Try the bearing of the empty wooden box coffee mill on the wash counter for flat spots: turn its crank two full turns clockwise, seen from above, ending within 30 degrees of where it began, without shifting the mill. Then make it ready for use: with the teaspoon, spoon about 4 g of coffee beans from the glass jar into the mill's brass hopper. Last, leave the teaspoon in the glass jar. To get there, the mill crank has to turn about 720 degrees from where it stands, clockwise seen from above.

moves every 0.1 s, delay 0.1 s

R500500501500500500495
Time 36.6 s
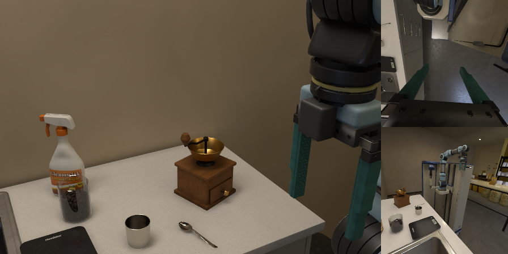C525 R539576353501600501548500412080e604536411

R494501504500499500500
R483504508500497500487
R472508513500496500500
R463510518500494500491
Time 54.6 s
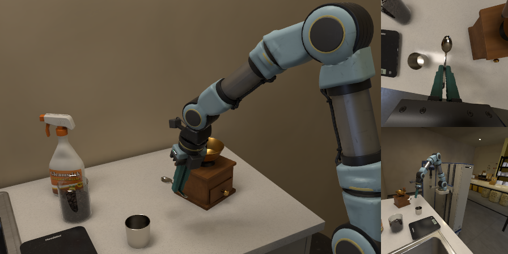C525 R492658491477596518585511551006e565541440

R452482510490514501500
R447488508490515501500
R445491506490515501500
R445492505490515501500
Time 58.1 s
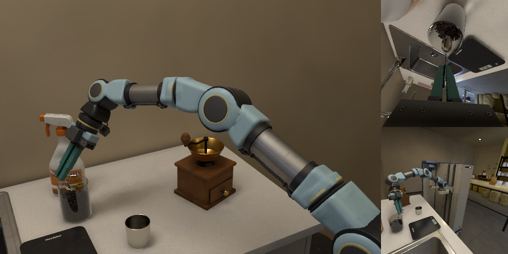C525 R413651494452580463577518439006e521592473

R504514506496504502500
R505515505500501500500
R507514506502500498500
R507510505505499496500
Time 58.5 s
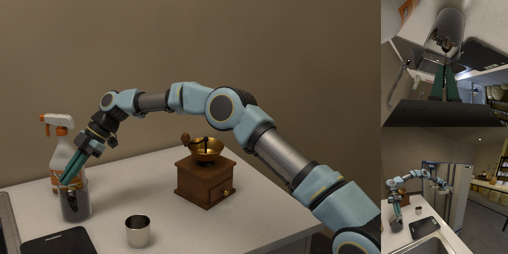C525 R414658498445573459570514430006e524594478

R506505504509498494500
R505502501512495492500
R504500499514493492500
R503498497514490493500
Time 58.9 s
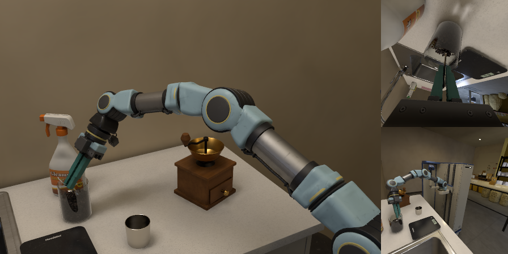C525 R417662500453581466574516435006e522593475

R502497495514488493500
R501497494514488494500
R501497494513488494500
R502497494512487494500
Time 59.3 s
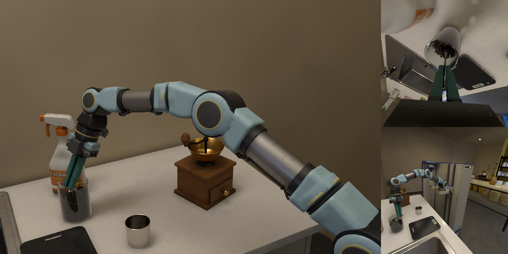C525 R417662499465590476584520450006e516592468

R501499494512486493500
R501499495512487493500
R502499495513488493500
R502498495513488493500
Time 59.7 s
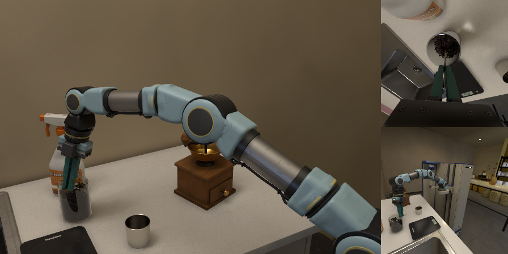C525 R417661496479597489595518474006e511593462

R502498495513489492500
R502500496514491491500
R502500495515493492500
R501500492513495494500
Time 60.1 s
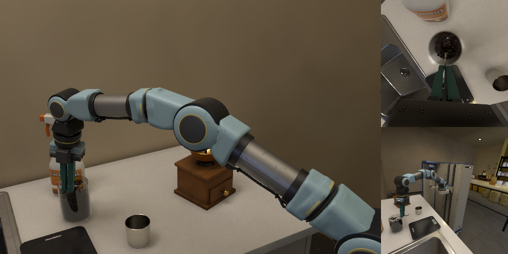C525 R418661495491599506599510492006e506592454

R500500491512498495500
R500501491512499496500
R500500492514499497500
R501496496514500497500
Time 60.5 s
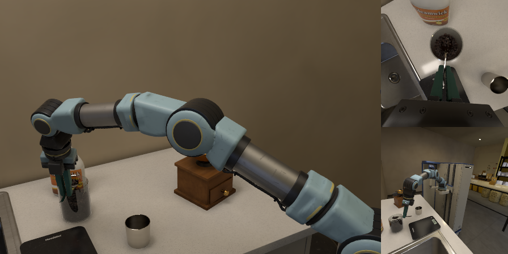C525 R418662491498597525600503499006e504589444

R501495497513501498500
R501494499509500499500
R501493499505500500500
hold
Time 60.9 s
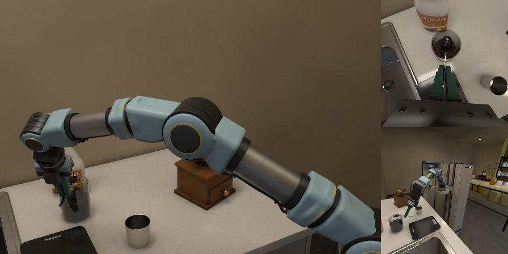C525 R418661490500591541600500499006e502586436

R500498499501500500500
hold
hold
R501499500
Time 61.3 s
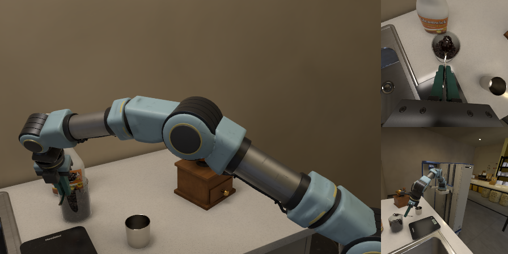C525 R418660490501590544600500499006e502585435

R502498500500501501500
R505494502502505503500
R509490505503509504500
R513485508504512504500
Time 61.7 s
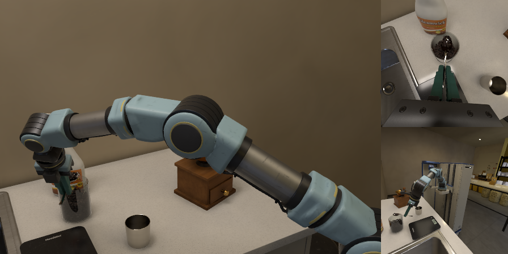C525 R419659490500590544600501497006e503584434

R515482511504515503500
R516480511502516501500
R516480511500515500500
R518481512500515500500
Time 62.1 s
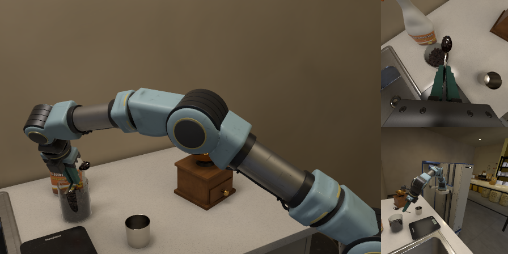C525 R424653494505587549597507478006e504581433

R519483513500516500500
R520487514500515500500
R521491515500514500500
R523495515500514500500
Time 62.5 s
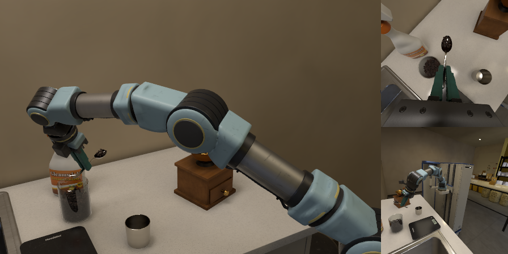C525 R432645500517587546589507454006e505582436

R525498516500514500500
R526499517500514500500
R526499517500514499500
R526500517500514499500
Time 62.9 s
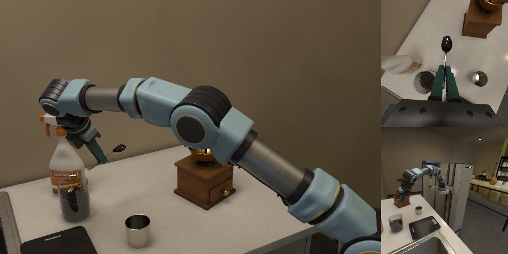C525 R442644507526587541577507437006e506582440

R526500517500513500500
R527500518500513500500
R528499518500514500500
R528500518500514500500
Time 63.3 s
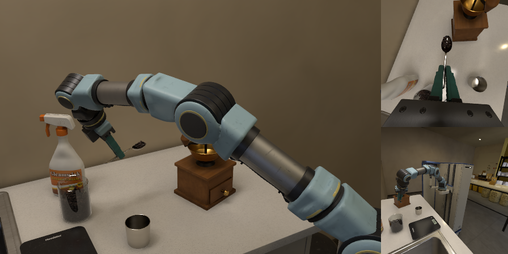C525 R452644514533587536565507424006e509582446

R528499518500513500500
R528499518500512500500
R528499518499511501500
R529498516497510503500
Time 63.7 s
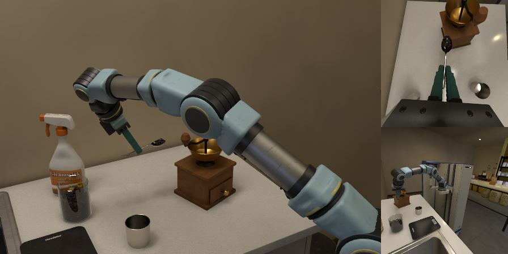C525 R465644523540587528546507411006e512582451

R530496515496508504500
R530496514495507505500
R528497514495507504500
R526496513495508504500
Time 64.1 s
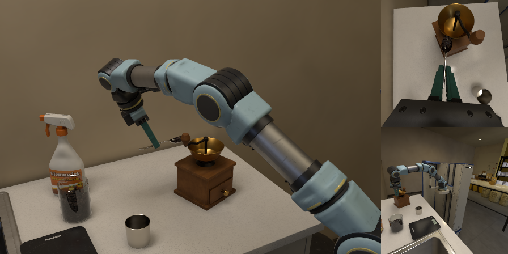C525 R478644530538591517534504406006e519577457

R522495511495507506500
R516493508496504512500
R510491504496501516500
R506491501496500518500
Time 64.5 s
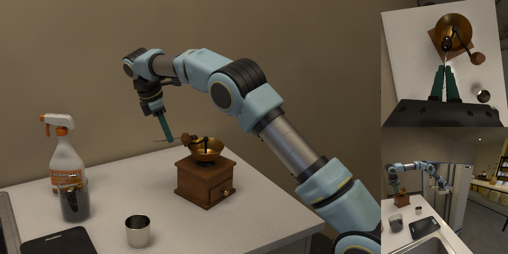C525 R487642535530595507525500403006e527573462

R505491501495500519500
R505491501495500519500
R506491501495500519500
R506491501496500519500
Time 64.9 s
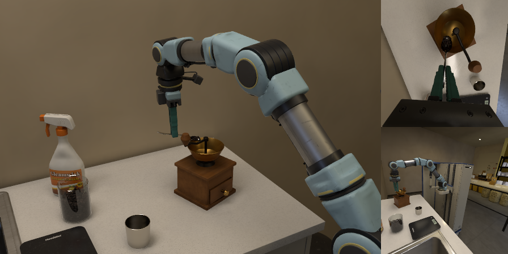C525 R489639535502600500524500403006e540563463

R507490502496500519500
R508490501495500519500
R509491502495499519500
R510491502495500519500
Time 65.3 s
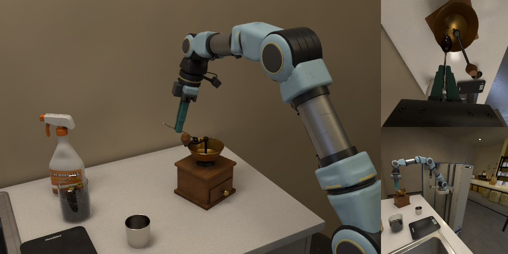C525 R492635536474596494524500403006e553557464

R511491502495500519500
R512491502496500519500
R512492503495500519500
R513492503495500519500
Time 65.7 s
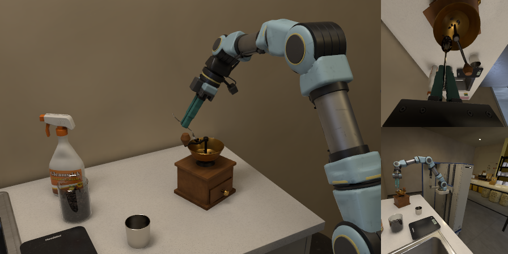C525 R495632537451587488524500403006e566554466

R513493503495499519500e521503510
R513494502495499519500
R512494502496500516500
R508491502498500509500
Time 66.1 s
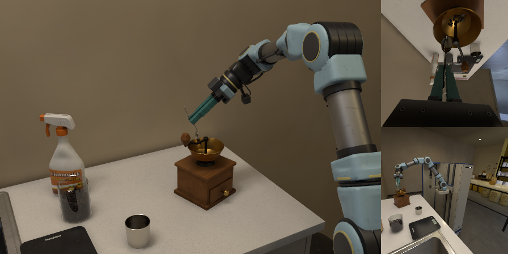C525 R501629538427566481525500403006e575555470

R502489499499500503500
R500491499
R500493500
hold
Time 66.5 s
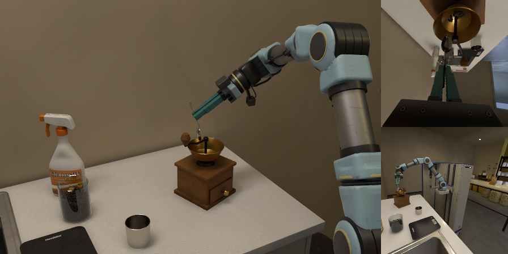C525 R503625539422559480524500403006e578555471

hold
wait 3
R500500498
hold
hold
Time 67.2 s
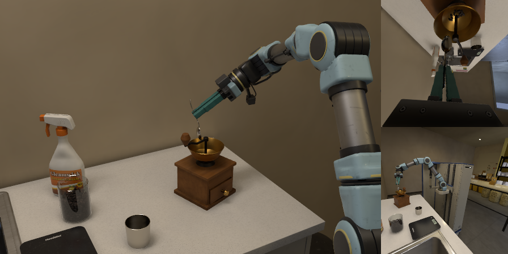C525 R503625539422559480524500403006e578555471

hold
R490497494502497499500
R478494488504494498500
R465491482505492496500
R459490479506490495500
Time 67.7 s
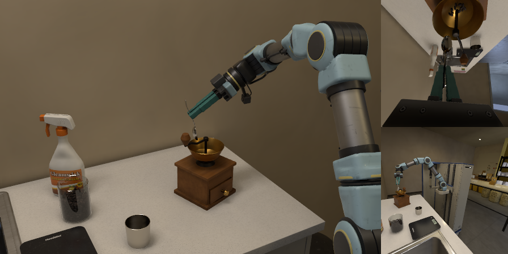C525 R498624536424561478529502404006e576555470

R455492476507489495500
R456494477507489496500
R456497477506491496500
R456501478505492497500
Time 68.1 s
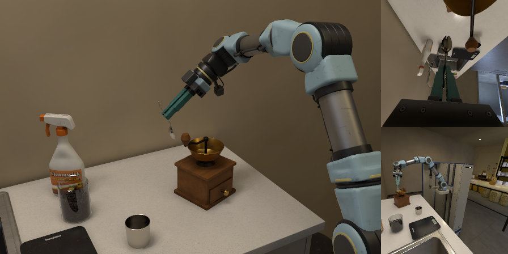C525 R480620527432568473544508411006e567555468

R456504478505493497500
R457505479505493497500
R456505478505493497500
R457506479505493497500
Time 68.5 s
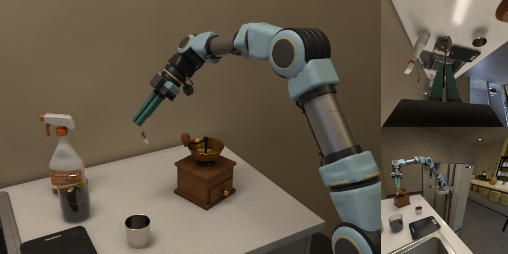C525 R461622517439574471555512417006e555558467

R457506479505493497500
R458506479504493497500
R459508479504493498500
R461511480504493498500
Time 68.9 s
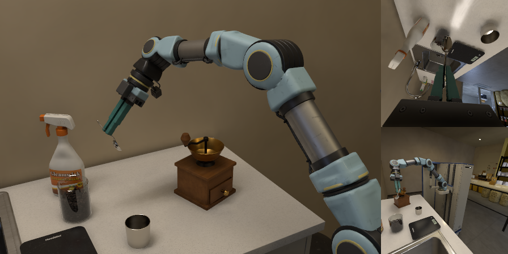C525 R444625509445578470563515424006e542564467

R462514481504494498500
R463516482504494498500
R464517483504495498500
R466518484504495498500
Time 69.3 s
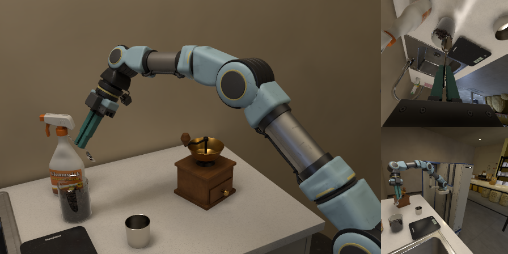C525 R425632500452582469572517432006e528575466

R472515486503496498500
R480511489502497499500
R490504494501498500500
R497501498
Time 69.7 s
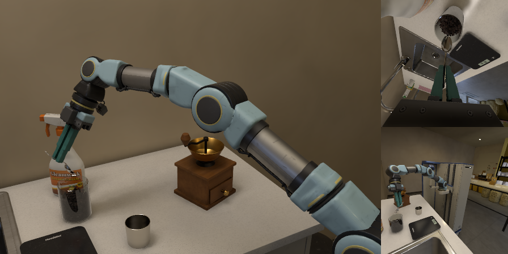C525 R413638494456585470576517437006e516587464

hold
hold
hold
hold
R501498501
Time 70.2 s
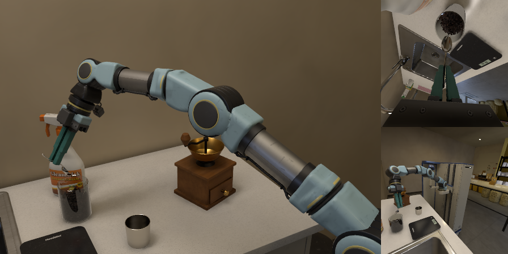C525 R412639493457585470577518438006e515588464

hold
R501498501
hold
hold
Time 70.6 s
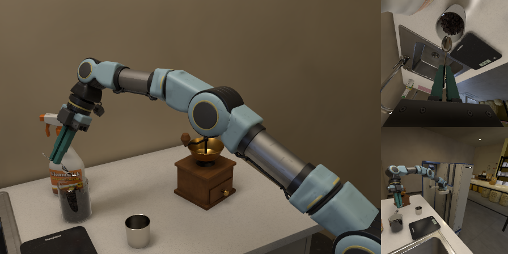C525 R412639494457585470577518438006e515589464

hold
R502505501497501502500
R503512503494502504500
R503520506490502507500
R503524507488503508500
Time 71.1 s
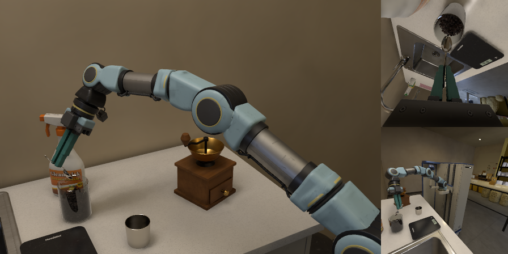C525 R412641495454583467575517436006e517588466

R505526508489503508500
R505524507491503507500
R505522506494502505500
R504520504
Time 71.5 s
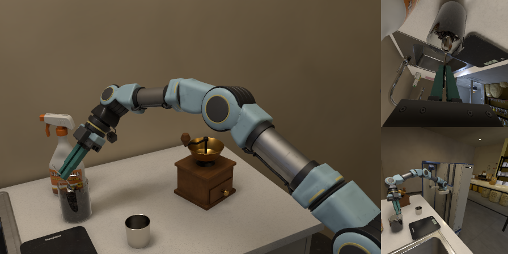C525 R414654498443570456570514430006e523591475

R505517504501500499500e498505501
R505514504502500497500
R505509504504500496500
R506506505507500494500
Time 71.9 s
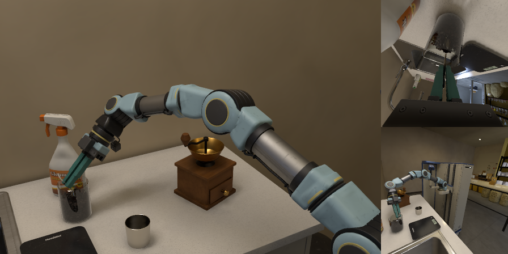C525 R415660500444570457570514430006e523594476

R504502502511499492500
R502500499513497491500
R502497497514493492500
R502496496514490493500
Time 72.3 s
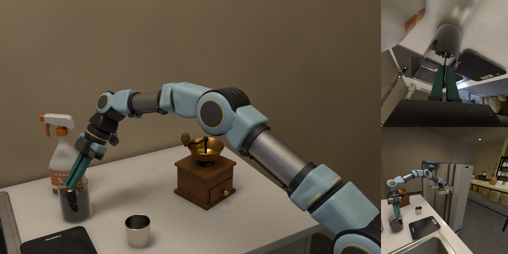C525 R417662501454583468575516435006e519592471

R501496495513489494500
R501496494513488494500
R501497493512488494500
R501497494512487494500
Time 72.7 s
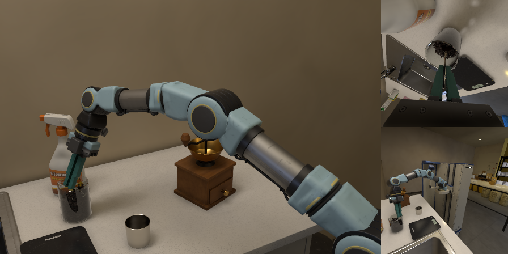C525 R417661499465591477585520451006e514591465

R501498494512487494500
R502498494512488493500
R502498495512488493500
R502499496512488493500
